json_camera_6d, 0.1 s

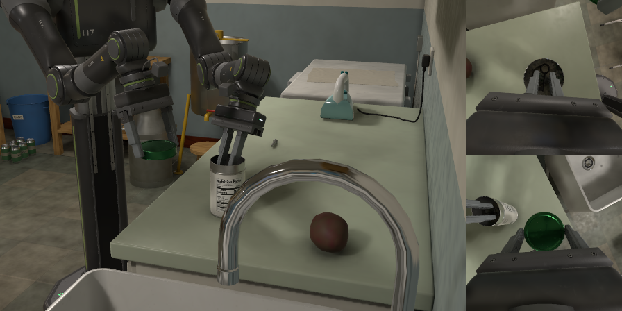R -158 -19 1144, 26 96 10, -67 25 -70, 84. L -13 15 1233, -27 96 -3, -80 -20 57, 20. Camera 549, 0 -94 -34
{"right": {"position": [-0.158, -0.019, 1.144], "rotation": [0.701, -0.111, -0.704, -0.666, 0.252, -0.702], "gripper": 0.084}, "left": {"position": [-0.013, 0.015, 1.233], "rotation": [-0.541, -0.174, -0.823, -0.798, -0.203, 0.567], "gripper": 0.020}}

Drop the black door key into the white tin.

{"right": {"position": [-0.158, -0.019, 1.144], "rotation": [0.701, -0.111, -0.704, -0.666, 0.252, -0.702], "gripper": 0.070}, "left": {"position": [-0.013, 0.016, 1.234], "rotation": [-0.540, -0.174, -0.823, -0.798, -0.204, 0.567], "gripper": 0.035}}
